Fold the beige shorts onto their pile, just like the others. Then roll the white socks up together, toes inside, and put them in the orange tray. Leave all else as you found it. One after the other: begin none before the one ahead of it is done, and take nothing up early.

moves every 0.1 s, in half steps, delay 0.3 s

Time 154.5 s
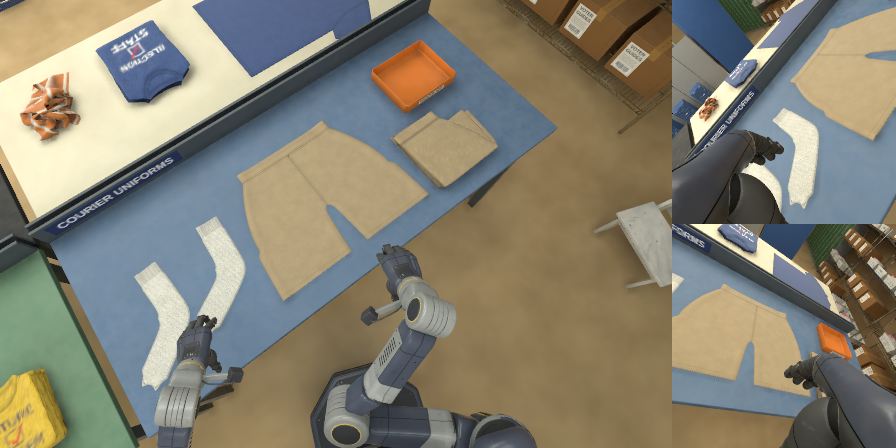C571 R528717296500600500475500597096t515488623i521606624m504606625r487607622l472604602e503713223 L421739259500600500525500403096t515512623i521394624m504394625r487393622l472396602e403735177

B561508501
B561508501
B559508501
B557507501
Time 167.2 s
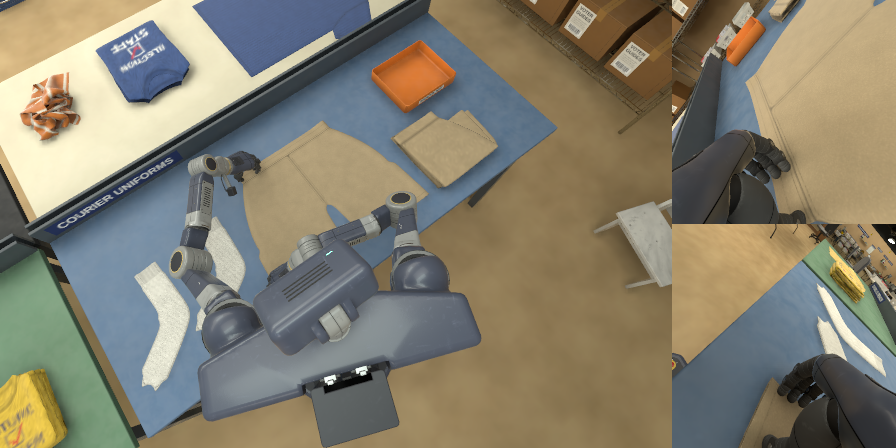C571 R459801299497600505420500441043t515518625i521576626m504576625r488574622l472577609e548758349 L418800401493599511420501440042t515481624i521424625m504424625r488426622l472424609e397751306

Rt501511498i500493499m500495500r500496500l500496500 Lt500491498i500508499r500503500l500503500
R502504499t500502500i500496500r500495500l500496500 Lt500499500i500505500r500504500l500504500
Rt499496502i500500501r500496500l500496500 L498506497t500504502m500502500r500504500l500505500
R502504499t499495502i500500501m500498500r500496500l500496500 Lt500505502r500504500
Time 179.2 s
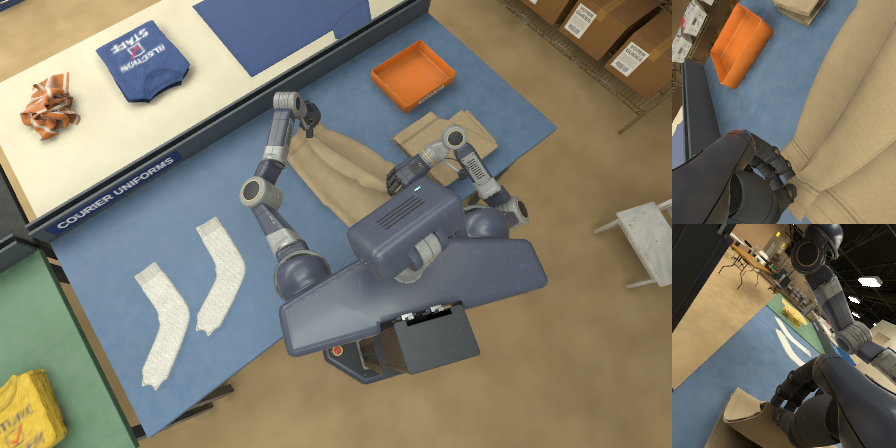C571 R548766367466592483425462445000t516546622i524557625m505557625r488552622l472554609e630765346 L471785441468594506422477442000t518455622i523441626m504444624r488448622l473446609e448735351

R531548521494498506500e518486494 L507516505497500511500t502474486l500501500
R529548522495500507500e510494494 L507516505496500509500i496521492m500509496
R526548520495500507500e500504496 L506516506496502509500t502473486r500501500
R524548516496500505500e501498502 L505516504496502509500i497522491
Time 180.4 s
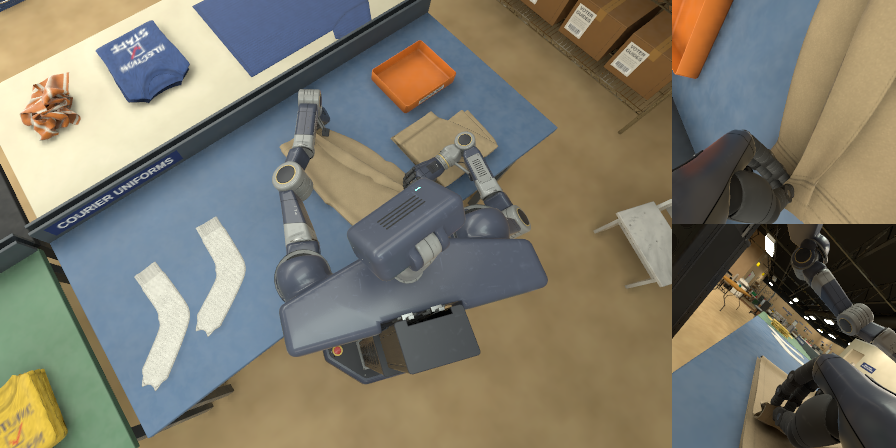C571 R565797380451582471434443451000t516546622i524557625m504557625r488552622l472554609e631767340 L475797446449586499428457446000t515454622i516440626m503445625r488449622l473447609e470731359

hold
hold
Rt503526486 Lt504474486
Rt502517491i496487495m500494497r500502500l500502500 Lt503483491i504518493m501505497r500497500l499498500
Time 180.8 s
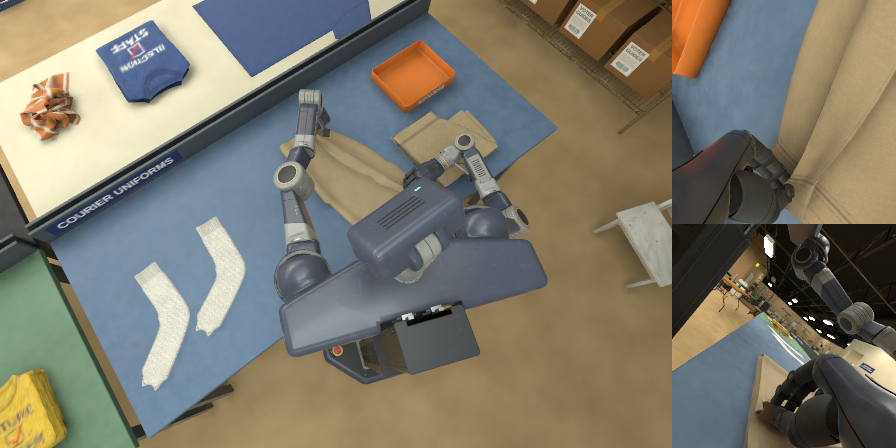C571 R565797380451582471434443451000t516546622i524557625m504557625r488552622l472554609e631767340 L475797446449586499428457446000t515454622i516440626m503445625r488449622l473447609e470731359

Rt500501499i497496498m500499499r500506500l500506500 Lt501499499i504508497m501499499r500493500l500495500
Rt499488502i498502500m500503500r500508500l501506500 Lt499511502i503501499m500495500r500490500l500493500
Rt500486503i499503500m500504500l500506500 Lt498513502i501499499m500494500l500493500
R499498498t500487502l500505500 Lt497513503m500495501l500494500
Rt500494501l500503500 Lm500498500
Rt500499500 Lt500502500
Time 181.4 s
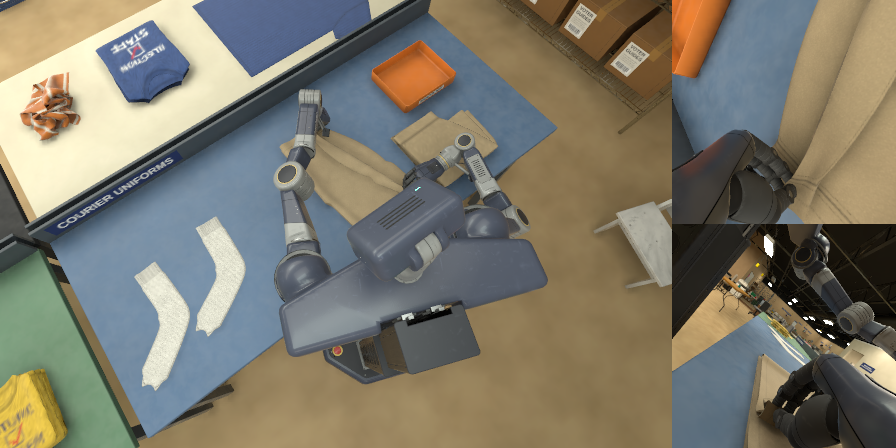C571 R565797380451582471434444451000t515543622i522558625m504558625r488557622l472558609e631767340 L475797446449586499428457446000t517457622i520441625m504443625r488443622l473443609e470731359

R499498498t500497500i500504500m500504500r500505500l500505500 L500498496t500503499i500496500m500497500r500496500l500495500
R502496499i500505500m500505500 Li500495500m500496500r500495500l500495500
R504494502i500504500m500504500 L501494497t500503500m500496500
R506492503t500493500i500507500m500507500r500507500l500507500 L503490498t500507500i500493500m500493500r500493500l500493500
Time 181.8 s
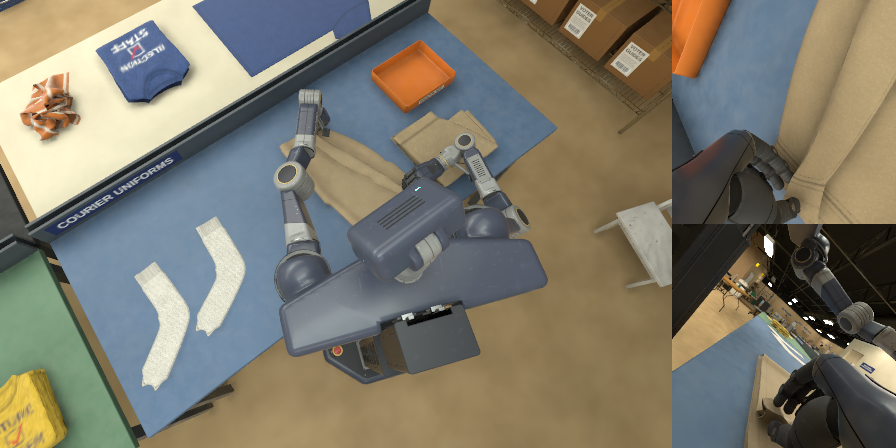C571 R565797380451582471434444451014t515532624i521561625m504561625r488561622l473563609e631767340 L475797446449586499428457446014t515469625i521439625m504439625r488439622l472437609e470731359

R507490505t500496500i500503500m500503500r500504500l500504500 L505488497t500505500i500496500m500495500r500495500l500496500
R510488506t500491500i500508500m500508500r500509500l500508500 L503488498t500509500i500492500m500492500r500492500l500492500
R511486507t500497500i500503500m500503500r500503500l500503500e510480513 L503486498t500504500i500496500m500496500r500496500l500496500
R514480508502500496500t500493500i500507500m500507500r500507499l500507500e515474514 L507476496502496496500t501507500i500493500m500493500r500493500l500493500
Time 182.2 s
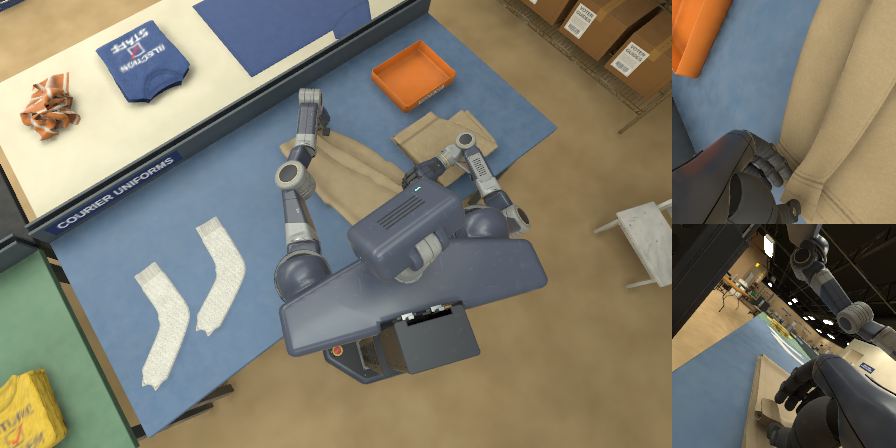C571 R566795381451582471434443451026t515526624i521568625m504568625r488568622l472570609e632766341 L475795446449586499428457446026t515474624i521432625m504432625r488432622l472430610e471730359

R516474511505500493500 L512466493503494494500
R517468513507500489500i500504500m500504500r500504500 L512460488504492491500
R517464513507500489500e520460518 L513456487506490487500
R515464510506500487500e527450519 L511458484506488487500
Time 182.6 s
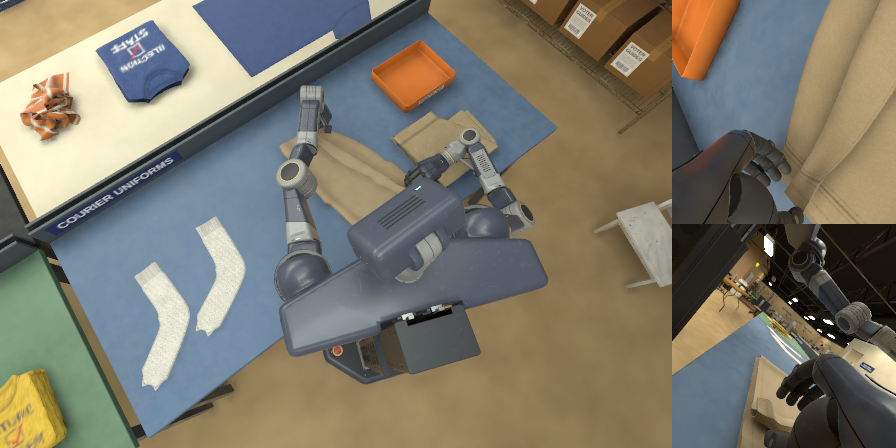C571 R569792383453584472433445450039t515520624i521574625m504574625r488575622l472577609e635762343 L477791447451587499428459445040t515481624i521425625m504425625r488425622l472423610e469729359

R510464506508502486500e522456515 L511460480506486487500
R506462506508504486500e517466509 L514458476508484486500
R504462507507506484500 L512458472508484486500
R502464508507510484500 L512462472507484489500
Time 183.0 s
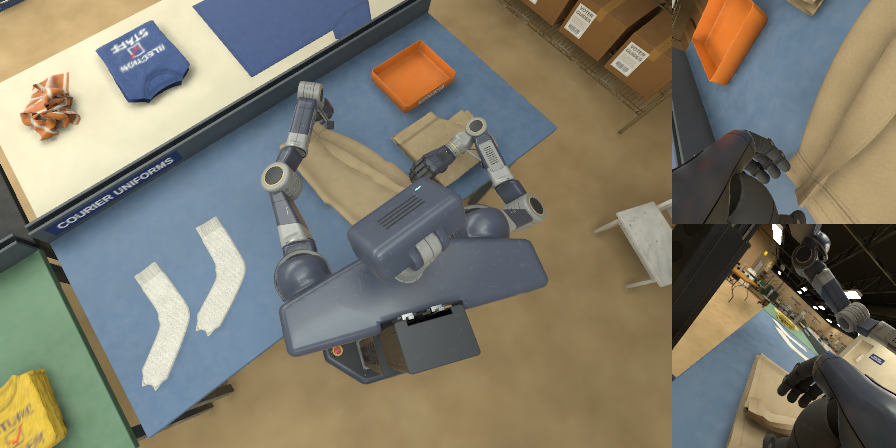C571 R573786386460588476429453448044t515517624i521577625m504577625r488578622l472579609e639755345 L480784445457590500429466439045t515483624i521423625m504423625r488422622l472421610e460729357

R502464508506512487500 L512464472507484489500e465498484
R500466507506514487500 L511466471506484487500e465494484
R497470506506516487500 L508470470505484488500e469498483
R496474505505516488500 L508476470506486490500e474506483
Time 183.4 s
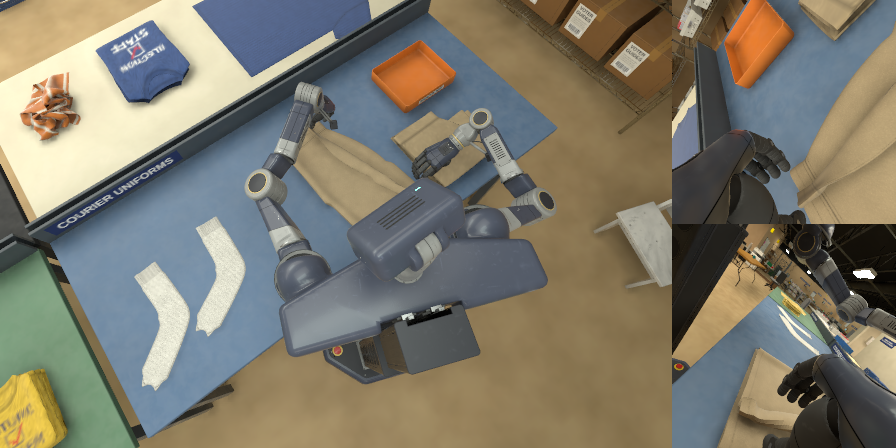C571 R574778388469594483421465449044t515517624i521577625m504577625r488577622l472579609e642748346 L483775440466594501434477428045t515483624i521423625m504423625r488422622l472421610e450731353

R496478505503516489500 L506480471505486493500e479510484
R493480504504514491500 L503484473503488494500e483508487
R495484503503512494500 L502488476503490494500
R496492500 L501494486502494496500
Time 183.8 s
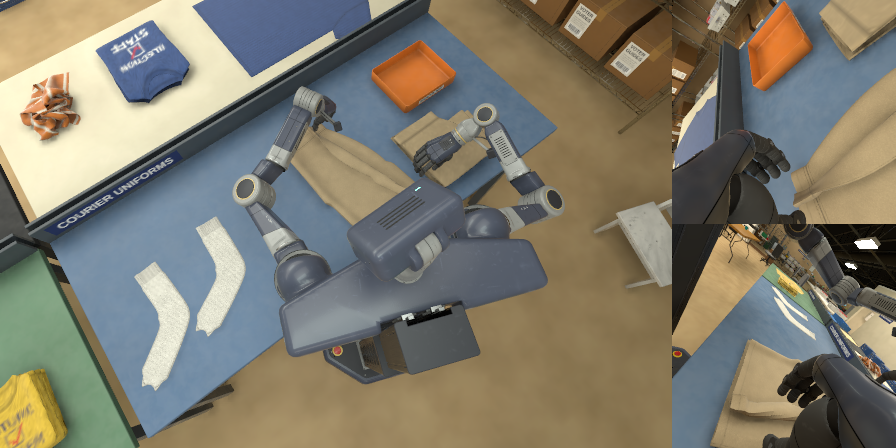C571 R575771391478597490412476459044t515517624i521577625m504577625r488577622l472579609e645742346 L486768433475597502442487419045t515483624i521423625m504423625r488422622l472421610e441731348

hold
R499498498500500500500
hold
R497498495 L499498494
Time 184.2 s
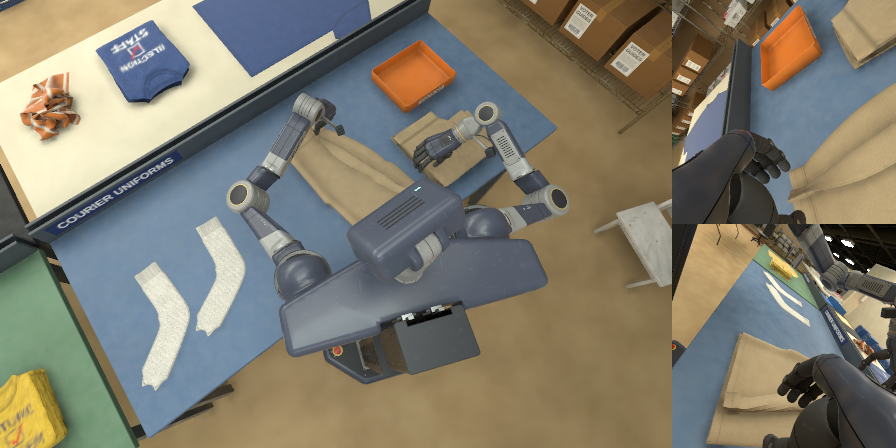C571 R574769392481598493409480465044t515517624i521577625m504577625r488577622l472579609e646741346 L486766429478598502447490416045t515483624i521423625m504423625r488422622l472421610e439732346

R478500483503494498500 L497504479499504498500
R457502470504490495500e493498516 L494510462496508498500
R443506462504486495500e488496523 L491516449495510496500
R439510459505484497500e485502525 L493520444495512496500
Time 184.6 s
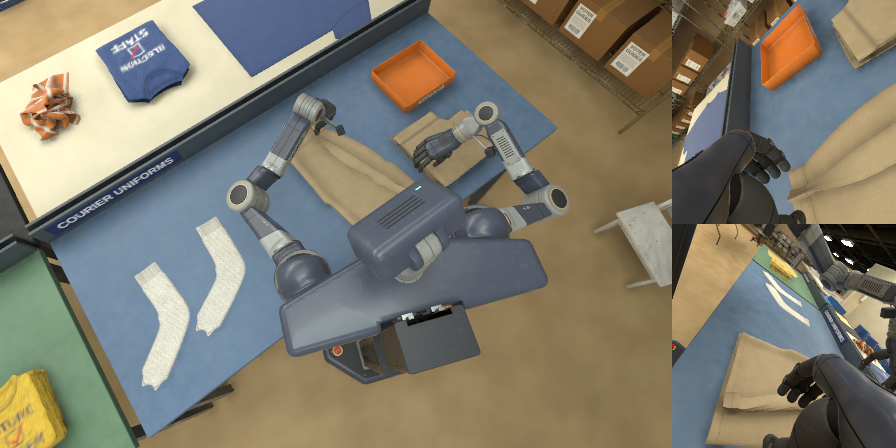C571 R573769392481598493409480464044t515517624i521577625m504577625r488577622l472579609e646741346 L487767429478598502447490416045t515483624i521423625m504423625r488422622l472421610e438733345

R438516458505484497500e481506527 L494526443495512496500
R438524458504484495500e478510529 L495530445494512494500
R439528459505486497500e473512530 L497534448495512496500
R441534463505486497500e473512530 L499538452495510496500
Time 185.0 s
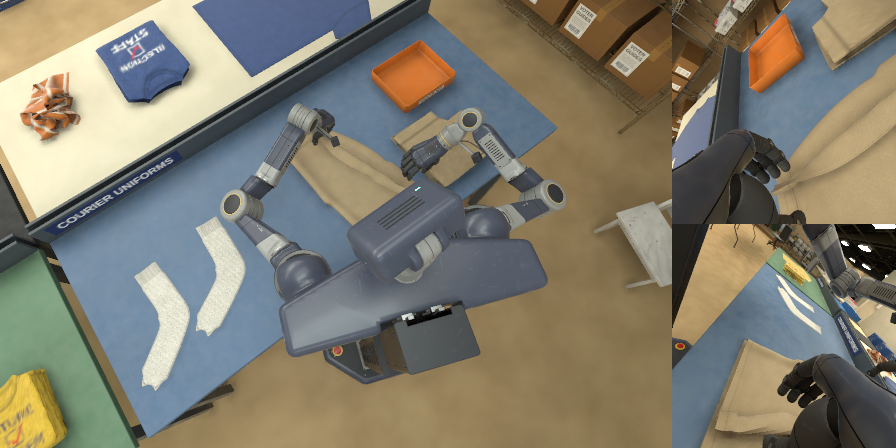C571 R563770385485599494412484455044t515517624i521577625m504577625r488577622l472579609e644741349 L485770420480598501441489420045t515483624i521423625m504423625r488422622l472421610e433737340

R450540469503488498500 L503542459496508498500
R457542474503492498500 L506544466496506498500
R466542481 L507544473
R473544486502498499500 L508544479e500522484
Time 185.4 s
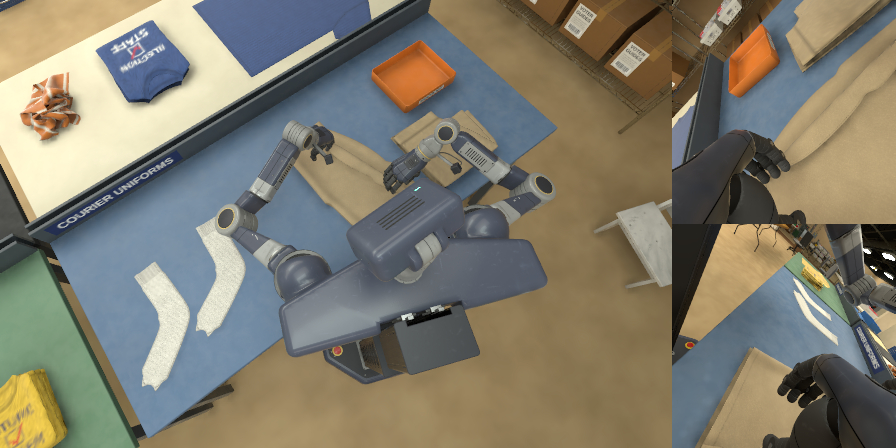C571 R550777377489599496417489445044t515517624i521577625m504577625r488577622l472579609e639743356 L485778408484599499434489426045t515483624i521423625m504423625r488422622l472421610e428744332

R480546489500498500500 L510544485e503518489
R484548493 L511544491500502500500
R489548497 L511542496
R495544499e494516494 L511536498500500500500
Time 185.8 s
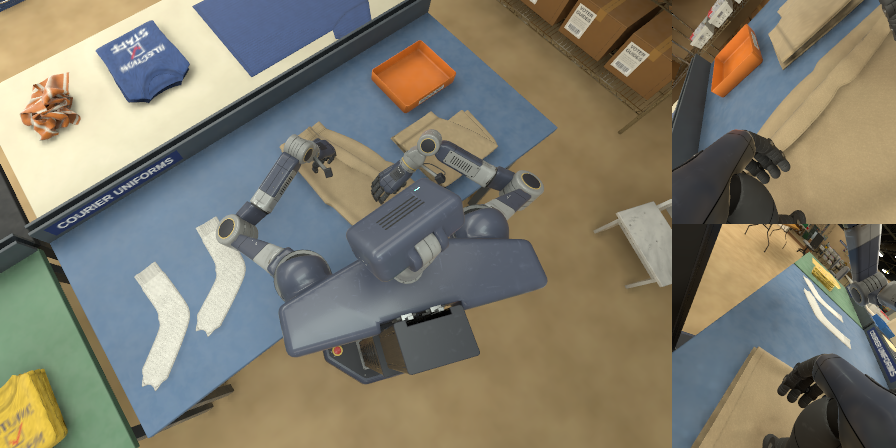C571 R542787373491600497419491441044t515517624i521577625m504577625r488577622l472579609e634747359 L486788403485599498432488428045t515483624i521423625m504423625r488422622l472421610e428750327

R506526506 L514520508
R516506511 L519506517
R521498513 L524498521
R522498515 L524496521
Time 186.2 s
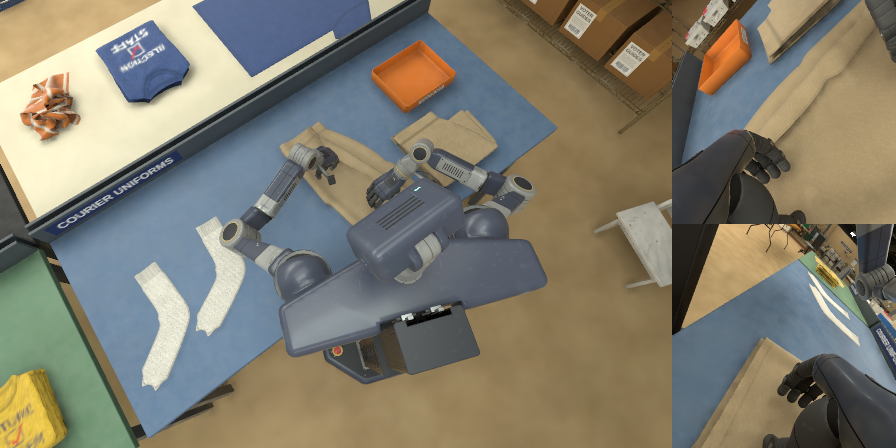C571 R539798372491600497420491441044t515517624i521577625m504577625r488577622l472579609e631752358 L489797402485599498431488428045t515483624i521423625m504423625r488422622l472421610e430755326

R522498515 L521498520
R520498514 L521498520
R520500514 L523498519
R520500514 L523498519
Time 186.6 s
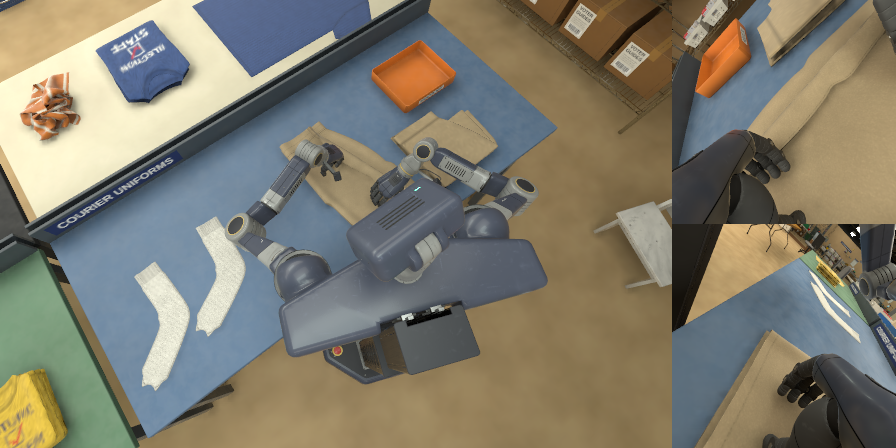C571 R544798376490599497420490441044t515517624i521577625m504577625r488577622l472579609e633752356 L494798407485599498431488428045t515483624i521423625m504423625r488422622l472421610e434754332

R521498513e508492498 L524498521
R521498513e507490500 L524498521
R520498514e506494499 L521500520
R520498514e503496498 L521500520
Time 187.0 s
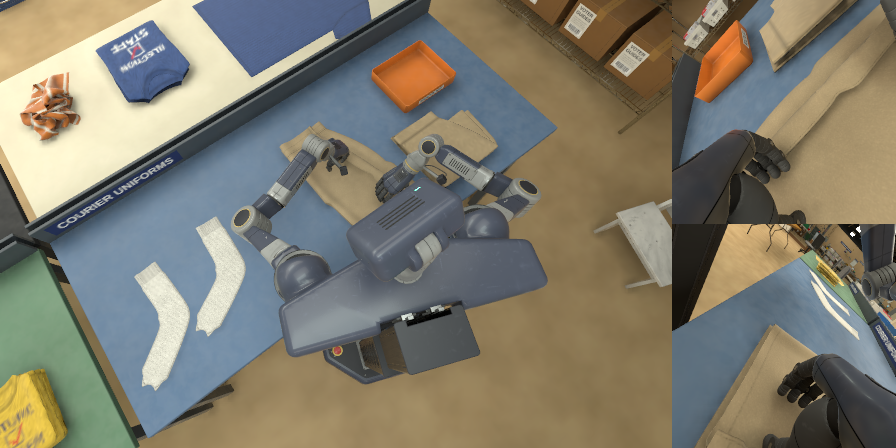C571 R548798379490599497420490441044t515517624i521577625m504577625r488577622l472579609e634751355 L498798411485599498431488428045t515483624i521423625m504423625r488422622l472421610e438753336

R520500514e503496498 L523498519
R520500514e503496498 L523498519
R520498514t501499500e504496500 L521498520
R521498513e504494500 L521498520
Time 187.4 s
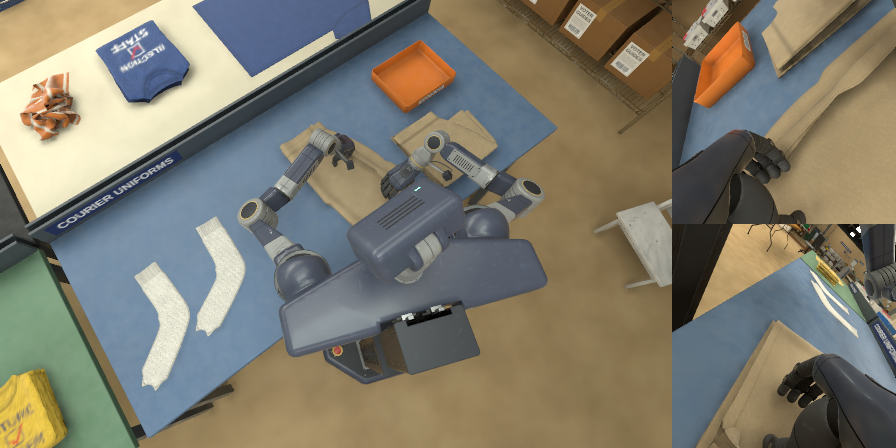C571 R552798382490599497420490441044t515518624i521577625m504577625r488577622l472579609e636750354 L503798416485599498431488428045t515483624i521423625m504423625r488422622l472421610e442751341

R521500513t500498500 L521498520
R520500514 L523498519
R520498514 L523500519
R520498514 L521498520
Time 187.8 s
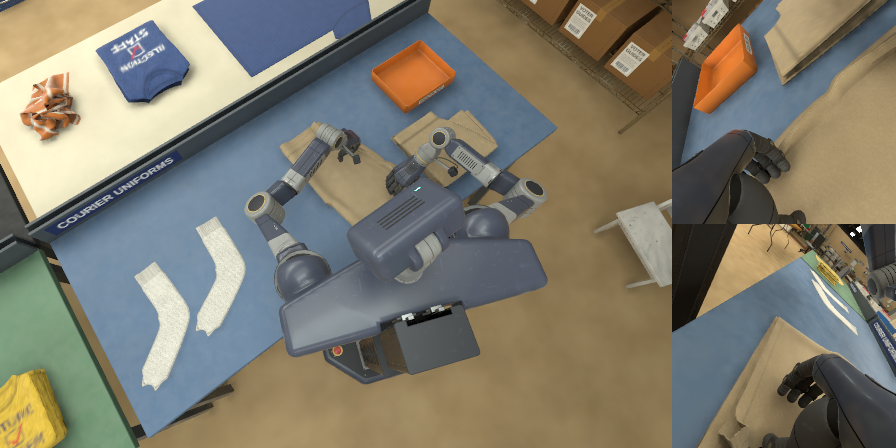C571 R558798386490599497420490441044t515518624i521577625m504577625r488577622l472579609e637749354 L509798421485599498431488428045t515483624i521423625m504423625r488422622l472421610e449749346

R519498512t500501500 L521498520
R519496512 L521496520
R515484510 L517484518
R511468507 L513470513e515474517
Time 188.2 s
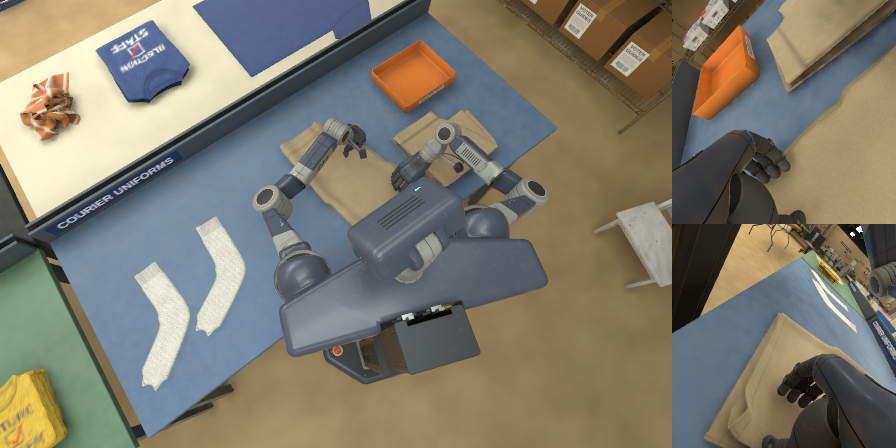C571 R562798389490599497420490441045t515516624i521577625m504577625r488577622l472579609e638748353 L514798426485599498431488428045t515483624i521423625m504423625r488422622l472421610e455747350

R509454507500502500500e508474509 L507460505502498499500
R507448508500504500500e508470509 L502454499502496499500
R504444511499510498500 L498450492503490498500
R502440515499516498500 L497446488507482496500
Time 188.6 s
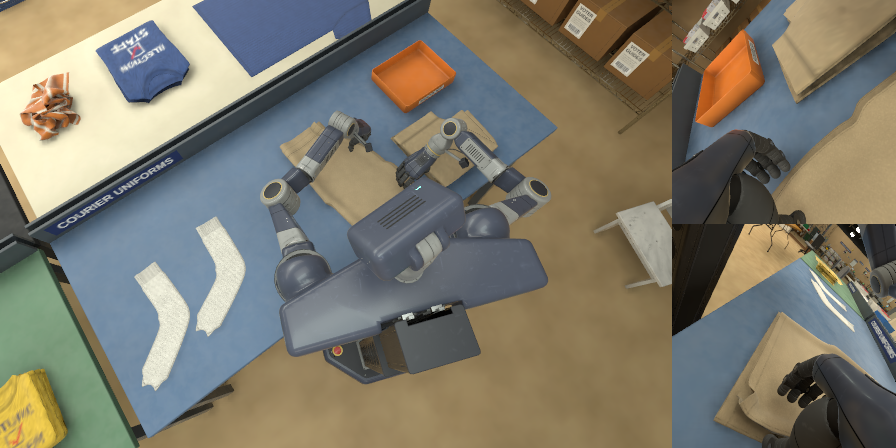C571 R566793392490599497420490441045t515517624i521577625m504577625r488577622l472579609e639745354 L518794430485599498431488428045t515483624i521423625m504423625r488422622l472421610e458742353

R499442514499520498500 L496446481509476495500
R496444514497524499500e507472505 L492450475508472493500
R495452515496524498500 L488456472509472492500
R494460513496522498500 L488464472509476495500
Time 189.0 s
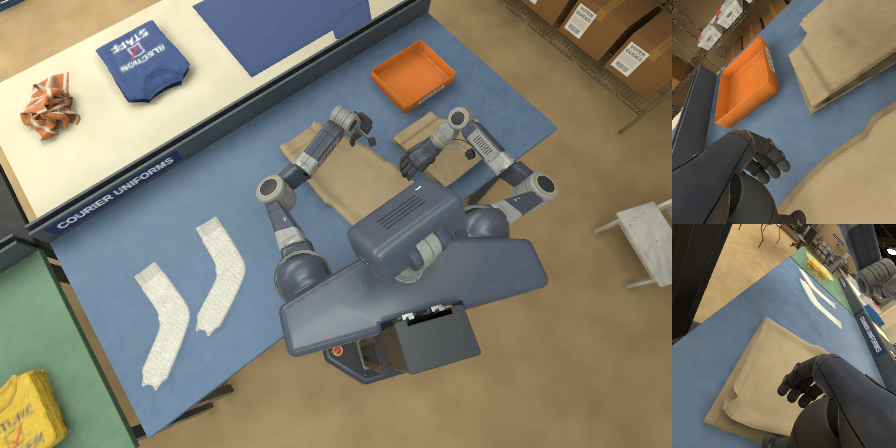C571 R567783395491600497416490447045t515517624i521577625m504577625r488577622l472579609e640741355 L518784429487599500437491423045t515483624i521423625m504423625r488422622l472421610e456740353

R494478506 L492480482505486497500
R497492499500504500500
hold
hold
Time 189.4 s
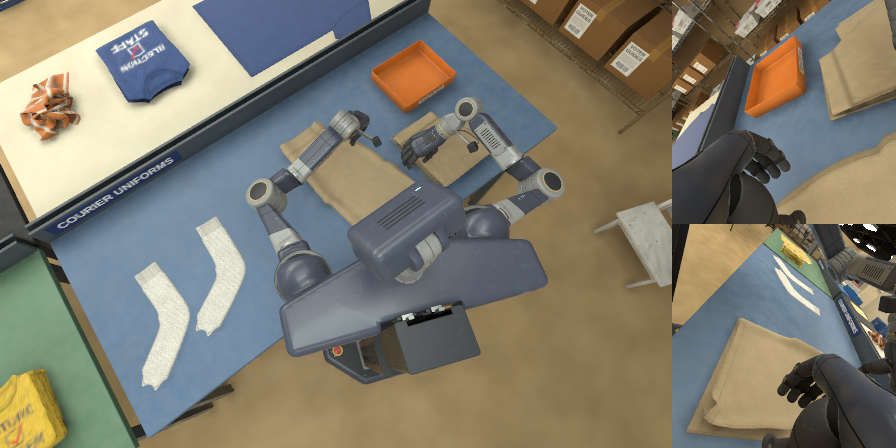C571 R566772398491600496408491463045t515517624i521577625m504577625r488577622l472579609e642735355 L516774424491600504454500411045t515483624i521423625m504423625r488422622l472421610e449740350

hold
B496495504
B490487512
B482478521
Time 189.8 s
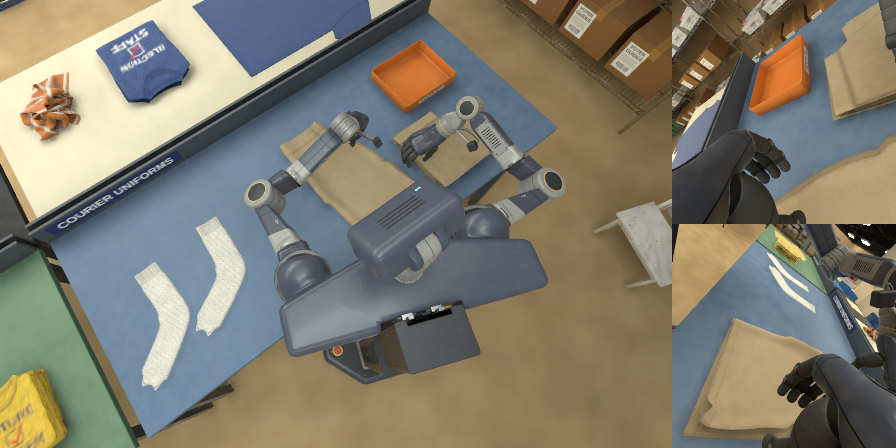C571 R566771398491600496407491465045t515517624i521577625m504577625r488577622l472579609e642735355 L516774424491600505455500411045t515483624i521423625m504423625r488422622l472421610e448740350

B476469528
R507498496 B471461534
B467456540
B463452544
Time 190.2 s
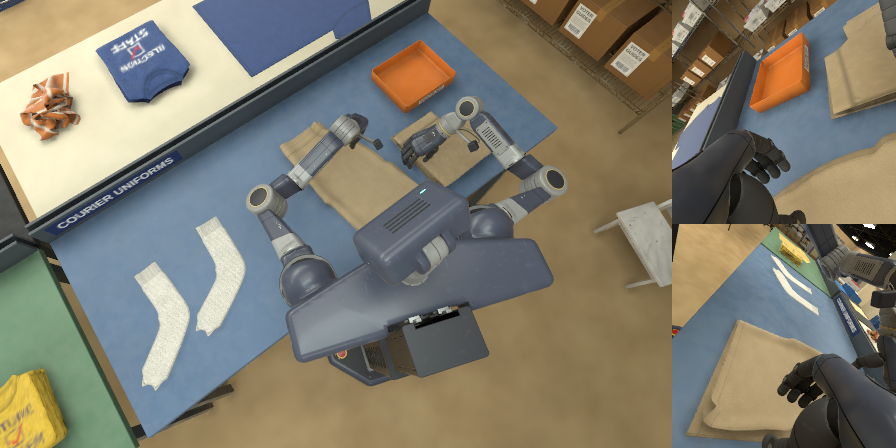C571 R568772396492600496409491460045t515517624i521577625m504577625r488577622l472579609e648735356 L517774419492600504459500409045t515483624i521423625m504423625r488422622l472421610e455740340

B461449546
B461448547
B463449546
B465452543
